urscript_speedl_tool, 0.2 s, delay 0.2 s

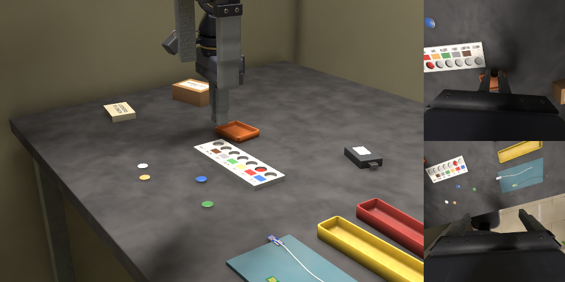R -11 153 567, 0 100 0, 38 0 -93, 110. L 4 348 916, -1 100 0, -38 0 93, 16. Camera 393, -1 40 92, 100 3 0

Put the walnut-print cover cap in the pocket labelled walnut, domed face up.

speedl(in_tool([0.000, 0.002, 0.000, 0.00, 0.00, 0.00]), a=5) # right
rq_move(0) # right
speedl(in_tool([0.035, -0.086, 0.033, 0.00, 0.00, 0.00]), a=5) # left
rq_move(227) # left
